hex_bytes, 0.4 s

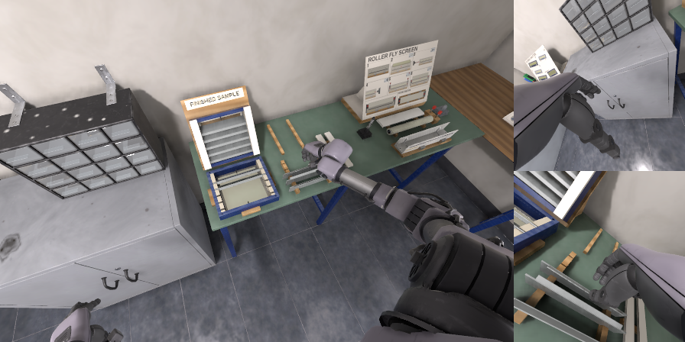R 221 800 546, 0 100 0, -36 0 93, 18, tips 15 30 125, 22 63 125, 5 63 125, -11 40 66, -27 38 60. L -378 671 -27, 0 100 0, 74 0 -67, 96, tips 15 12 123, 26 -105 124, 5 -106 125, -16 -106 122, -40 -102 103. Base. Head -48 58. Camera 887, 0 85 53, 100 0 0

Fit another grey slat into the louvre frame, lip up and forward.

7F97EB87E81B80A81BDFB80182B7F47FC7EF8008007EF7F9800800800800800800800800800800800800000800800800800800800800800800800800800800800800800800800800800
